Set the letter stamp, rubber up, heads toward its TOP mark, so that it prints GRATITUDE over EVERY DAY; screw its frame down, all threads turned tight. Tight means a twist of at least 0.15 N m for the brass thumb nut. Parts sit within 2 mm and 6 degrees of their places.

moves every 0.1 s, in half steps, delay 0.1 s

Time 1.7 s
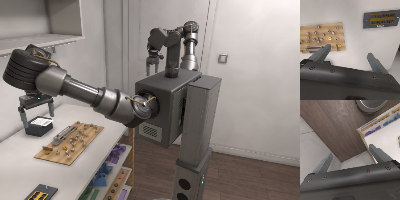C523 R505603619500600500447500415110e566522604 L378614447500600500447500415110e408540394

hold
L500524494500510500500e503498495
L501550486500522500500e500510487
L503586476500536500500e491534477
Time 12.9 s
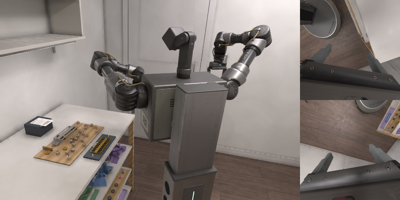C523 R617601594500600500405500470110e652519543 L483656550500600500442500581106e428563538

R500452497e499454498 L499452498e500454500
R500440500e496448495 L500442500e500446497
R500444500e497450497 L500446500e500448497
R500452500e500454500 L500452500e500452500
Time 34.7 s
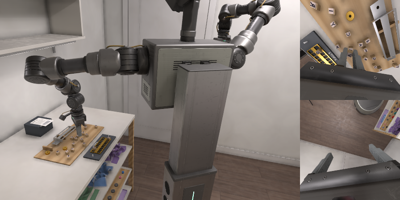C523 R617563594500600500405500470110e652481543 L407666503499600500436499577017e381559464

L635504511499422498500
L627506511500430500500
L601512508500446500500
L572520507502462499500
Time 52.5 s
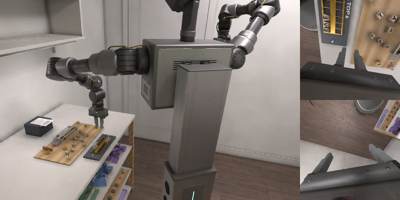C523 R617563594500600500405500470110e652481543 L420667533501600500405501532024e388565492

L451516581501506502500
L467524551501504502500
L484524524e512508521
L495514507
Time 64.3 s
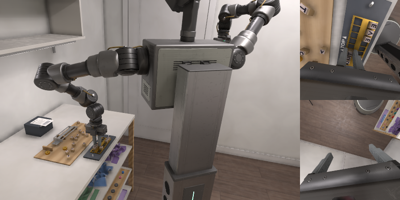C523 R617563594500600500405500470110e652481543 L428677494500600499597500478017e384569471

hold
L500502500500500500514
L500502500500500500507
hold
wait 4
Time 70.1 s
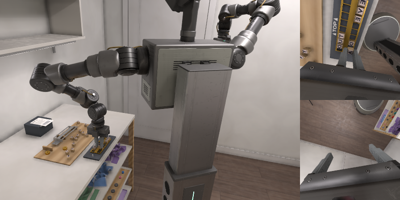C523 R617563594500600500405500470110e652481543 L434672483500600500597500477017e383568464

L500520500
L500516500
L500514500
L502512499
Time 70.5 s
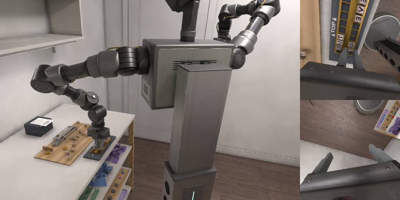C523 R617563594500600500405500470110e652481543 L434675483500600500597500476017e383570465

L502510499
L500506500
L500504500
hold
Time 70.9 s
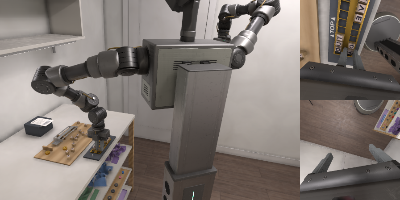C523 R617563594500600500405500470110e652481543 L434677483500600500597500476017e383571465

hold
hold
L500500500500500500514
L500500500500500500507
hold
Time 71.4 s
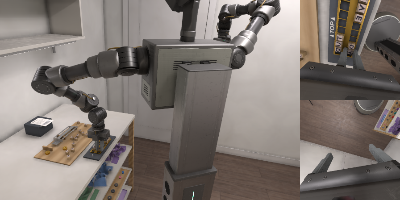C523 R617563594500600500405500470110e652481543 L434677483500600500597500476024e384571465

hold
L500484500e496488501
L500456500e493472501
L485442497500506500500
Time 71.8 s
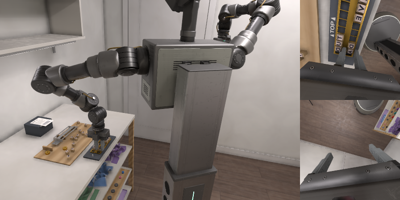C523 R617562594500600500405500470110e652481543 L434674483500600500597500476024e383568465

L459454492500516500500
L426474487500530500500
L399488480500542500500
L381496477500552500500
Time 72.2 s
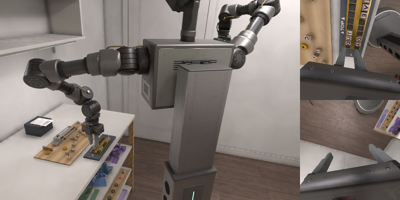C523 R617563594500600500405500470110e652481543 L421667481500600500591500459024e381558451

L377500476500556500500
L384504480500552500500
L395508481500544500500
L422516488501534502500
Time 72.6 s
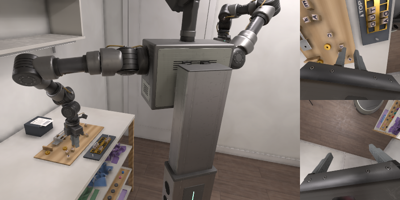C523 R617562594500600500405500470110e652481543 L398668476501600500571499430024e382552438

L451524492501522502500
L478524495
L490514498498504501500
hold
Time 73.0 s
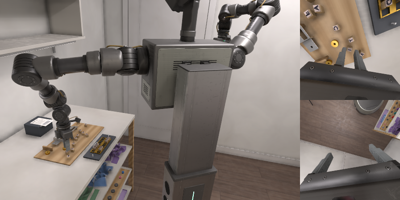C523 R617562594500600500405500470110e652481543 L391672475500600500564500423024e382553439

hold
hold
hold
L501514502
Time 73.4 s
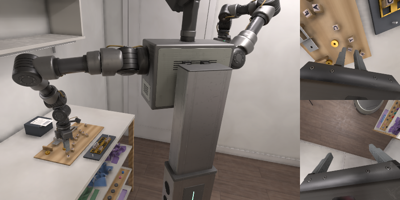C523 R617563594500600500405500470110e652481543 L391672475500600500563500423024e382553439

L503528503500498500500
L504530502
L503522500
L500512500
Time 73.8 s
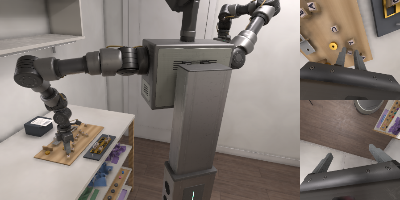C523 R617563594500600500405500470110e652481543 L392677476500600499564500423024e381555442

L500506500500500500489
hold
hold
hold
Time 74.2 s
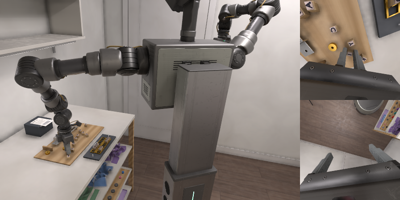C523 R617562594500600500405500470110e652481543 L392678476500600499564500423017e381556443

L500496500
L499472498
L504446502502498499500
L530440517502486499500
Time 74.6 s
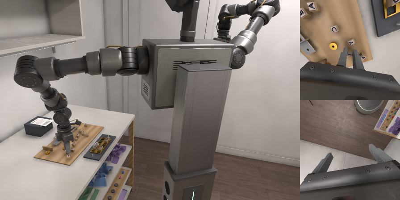C523 R617563594500600500405500470110e652481543 L392673476500600500564500424017e382553439

L561454535500472500500
L592472559498454501500
L613488572498442501500e488532594
L621498578500440500500e494540626
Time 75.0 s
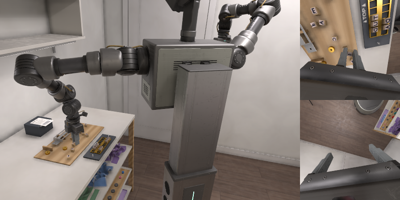C523 R617562594500600500405500470110e652481543 L408666485500600500583500445017e381556448

L615504573500442500500e503544636
L596514558499454498500e513548620
L566522538499468498500e514538588
L535522520
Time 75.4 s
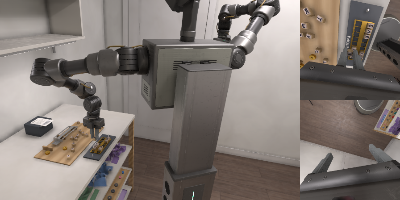C523 R617563594500600500405500470110e652481543 L427668497500600499596500474017e382564471

L512518508
L500512500
L499508498
L500504497500498500500
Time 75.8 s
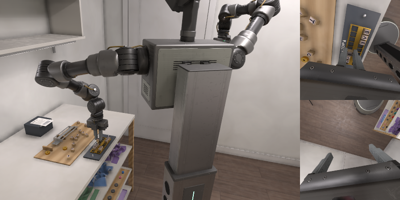C523 R617562594500600500405500470110e652481543 L429671498500600500597500476017e383566474

L500502500
hold
L500500500
hold
L500506500
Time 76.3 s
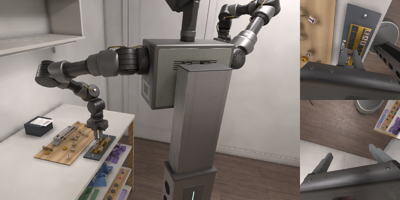C523 R617563594500600500405500470110e652481543 L429671498500600500597500477017e383566474

L500514500
L500518500
L500518500
L500518500
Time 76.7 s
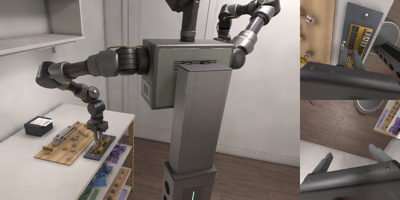C523 R617563594500600500405500470110e652481543 L429675498500600499597500477017e384568474

L500514500
L500510500
L500508500
L500506500
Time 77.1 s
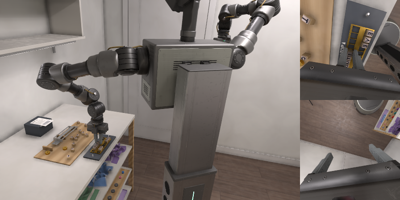C523 R617563594500600500405500470110e652481543 L429677498500600499597500477017e384570474

hold
hold
L500502500501500502515
L500502500501500502504
hold
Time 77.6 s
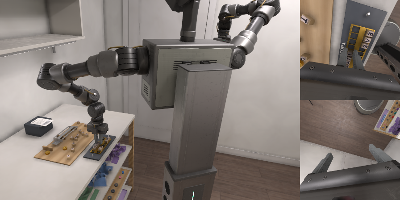C523 R617563594500600500405500470110e652481543 L429677498500600500597500477026e384570474

hold
hold
hold
L502494499
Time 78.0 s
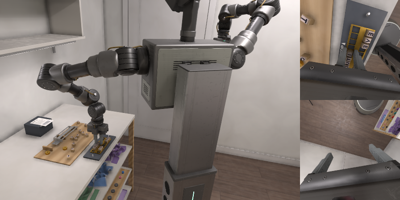C523 R617563594500600500405500470110e652481543 L429678499500600500597500477021e384570474

L500470500
L497446503500496500500
L486448512499474498500
L471466522499448498500
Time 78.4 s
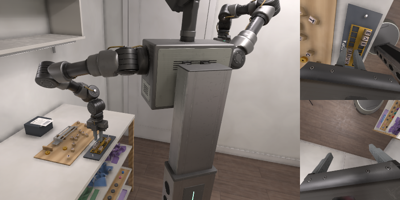C523 R617563594500600500405500470110e652481543 L428669499500600500599500483021e383565473

L456482535500422500500
L447490542500406500500e496480498
L445496544500400500500
L445498544500398500500
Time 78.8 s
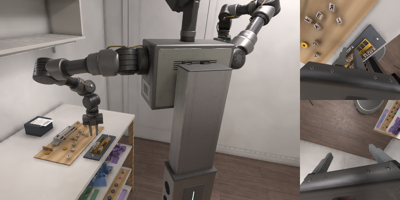C523 R617562594500600500405500470110e652481543 L418667507500600500591500541021e382562472

L448498541500396500500
L448500541500396500500
L448502541498396501500
L447504542498400501500e503500519
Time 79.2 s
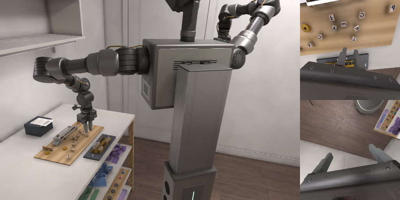C523 R617562594500600500405500470110e652481543 L408667515500600500541500591021e382562473

L448508544500406500500e504500523
L453512540500416500500
L468520527500440500500
L480524514501462502500
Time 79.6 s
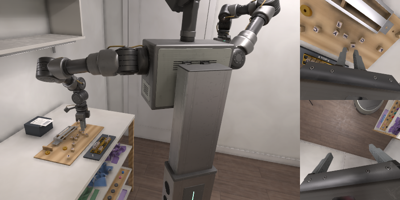C523 R617563594500600500405500470110e652481543 L399669523501600500485500599021e383563477

L493518504501484502500
hold
hold
hold
L500514500500500500500
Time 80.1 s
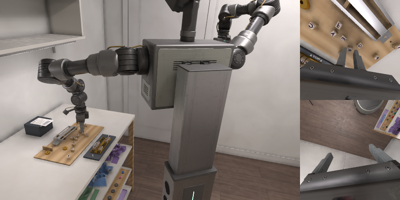C523 R617562594500600500405500470110e652481543 L398672524500600500478500598021e384564477

L500528500500498500500
L500532500
L500522500
L500514500
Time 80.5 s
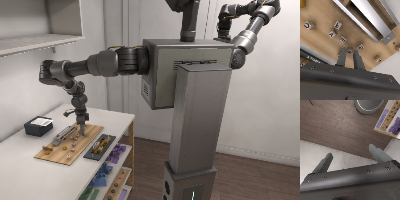C523 R617563594500600500405500470110e652481543 L397677524500600500477500597021e385567479

L500506500500500500492
hold
hold
hold
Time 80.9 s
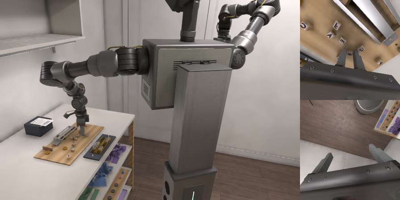C523 R617563594500600500405500470110e652481543 L398678524500600500477500597017e385568479

L500496500
L500472500
L503446497500498500500
L522440486500484500500
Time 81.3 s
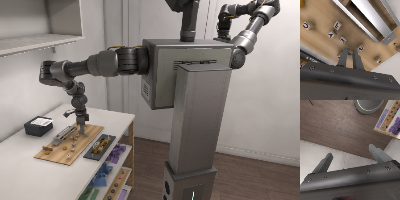C523 R617563594500600500405500470110e652481543 L398673524500600500477500597017e384565477

L548454470500464500500
L575474452500442500500
L593486442499426498500
L603496436499416498500e502510496
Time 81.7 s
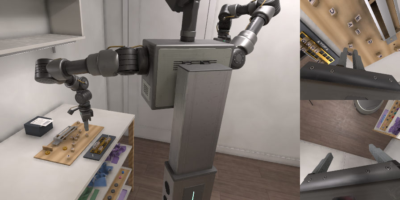C523 R617563594500600500405500470110e652481543 L411666516500600501445499583017e383564472

L605500435499412498500
L603502439499416498500
L596506443499424498500
L575514455499444498500
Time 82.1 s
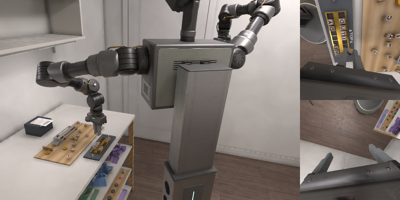C523 R617563594500600500405500470110e652481543 L431666503500600500408500540017e384569475

L549520469500462500500
L525522484500480500500
L510518494
L502512499
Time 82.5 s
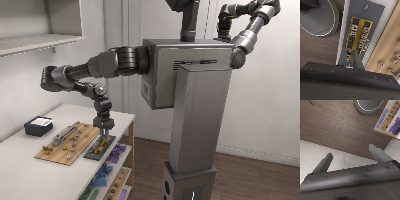C523 R617563594500600500405500470110e652481543 L438670499500600500403500523017e386574477

L500508500
hold
hold
hold
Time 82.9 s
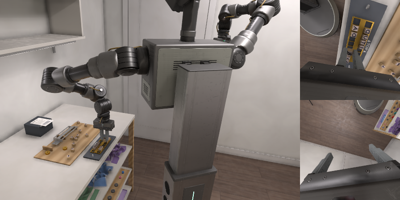C523 R617563594500600500405500470110e652481543 L438671499500600500403500524017e386574477

L498510501
L498520501500502500500
L498522501
L500518500
L500514500
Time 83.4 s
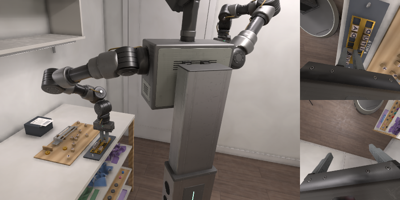C523 R617563594500600500405500470110e652481543 L437675499500600500403500524017e387576476

L502512499
L500510500
L500510500
hold
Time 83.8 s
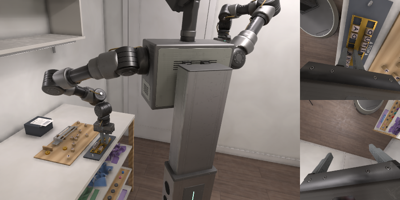C523 R617563594500600500405500470110e652481543 L438677499500600500403500524017e387578476

hold
L500502500500500500514
L500502500500500500507
hold
L500500500
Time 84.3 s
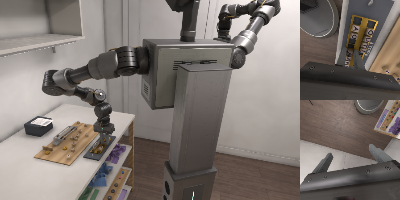C523 R617563594500600500405500470110e652481543 L438678499500600500403500524031e387578476

hold
hold
L500494500
L500470500
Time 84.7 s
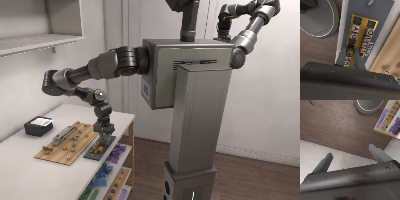C523 R617563594500600500405500470110e652481543 L437677499500600500403500524024e387578476

L494446502500502500500
L470446517500512500500
L438462535500522500500
L406482553500534500500e482450479
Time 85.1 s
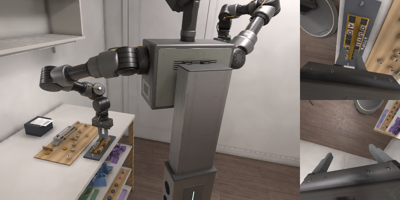C523 R617563594500600500405500470110e652481543 L432668502500600500405500532024e385570474

L388492563500542500500
L384502567500544500500
L394510561500540500500
L424520543500530500500
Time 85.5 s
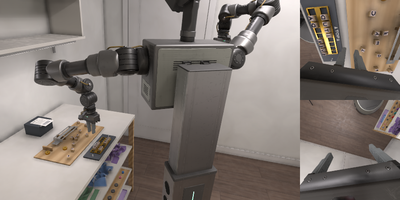C523 R617562594500600500405500470110e652481543 L410668515501600500418501557024e383564472

L458526525501518502500
L484522509
hold
hold
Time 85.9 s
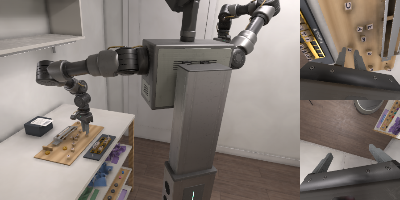C523 R617563594500600500405500470110e652481543 L404672518500600500423500563024e383566474

hold
hold
L502514499
L502528499
L502530499
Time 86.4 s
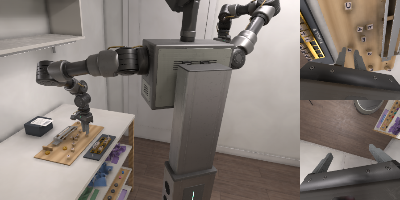C523 R617563594500600500405500470110e652481543 L404674518500600500423500563024e384567474

L501522502
L500514500
L501506502500500500489
hold
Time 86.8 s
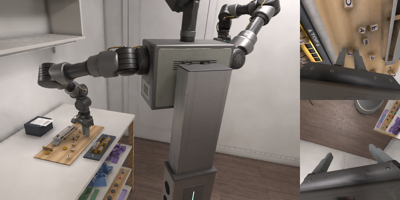C523 R617563594500600500405500470110e652481543 L404678518500600500423500563024e384569475

L500500500
hold
L500496500
L500472500
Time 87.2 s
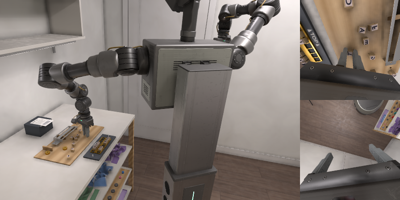C523 R617563594500600500405500470110e652481543 L405678518500600500423500563017e384569475

L502446499500504500500
L507444496500528500500
L517462489500558500500
L525478484500586500500e496480498
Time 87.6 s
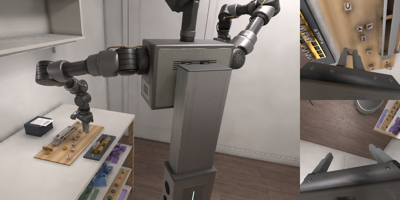C523 R617563594500600500405500470110e652481543 L405669518500600501431500572017e383564472

L532484479500600500500
L536490477498608501500
L537494476498610501500
L536498477499610498500
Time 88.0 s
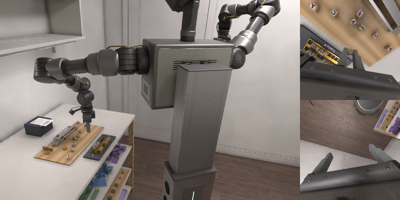C523 R617563594500600500405500470110e652481543 L412666514500600500493500600017e382562473

L536500477499610498500
L534500479500608500500
L534500479500610500500e501502507
L535502476500610500500e501502507
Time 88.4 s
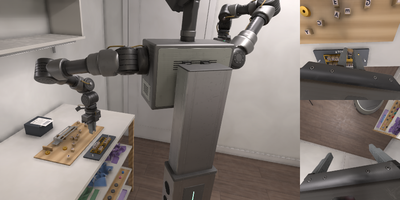C523 R617563594500600500405500470110e652481543 L419666509500600500564500577017e383563473

L536502477502610499500e501500507
L537504476502608499500
L536508477500602500500
L530514483500582500500
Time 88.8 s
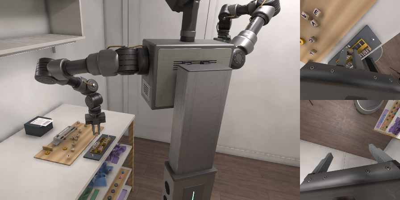C523 R617562594500600500405500470110e652481543 L426667505500600500599500513017e383564475

L519518489500560500500
L510518494500532500500
L505516496500512500500
L500512497
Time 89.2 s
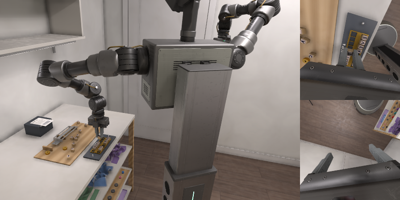C523 R617563594500600500405500470110e652481543 L430670502500600500597500477017e384567476

L500510500
L498506501500500500500
hold
hold
